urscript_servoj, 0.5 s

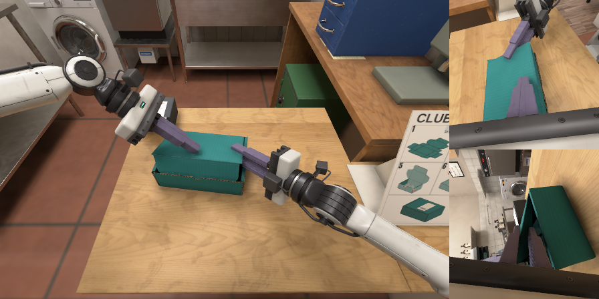R joints 11 42 -46 118 -164 18 -54, 482 -33 109, 68 69 -25, -35 1 -94, 18. L joints 82 48 -93 94 126 -57 -67, 465 79 151, -9 -71 -70, -99 13 0, 0. Torso joints 384. Base. Head 0 52. Camera 145 0 546, 62 0 -78, 0 -100 0
servoj([0.1942, 0.7350, -0.7980, 2.0602, -2.8677, 0.3163, -0.9355]) # right
rq_move(219) # right
servoj([1.4385, 0.8461, -1.6233, 1.6370, 2.1992, -1.0024, -1.1748]) # left
rq_move(255) # left
set_torso([0.384])
set_base([0.000, 0.000, 0.0000])
set_head([0.0007, 0.9018])

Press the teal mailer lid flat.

servoj([0.1399, 0.7942, -0.7360, 2.0731, -2.7356, 0.2642, -1.0485]) # right
rq_move(220) # right
servoj([1.4412, 0.8414, -1.6279, 1.6352, 2.1926, -1.0040, -1.1684]) # left
set_base([0.000, 0.000, 0.0001])
set_head([-0.0003, 0.9014])
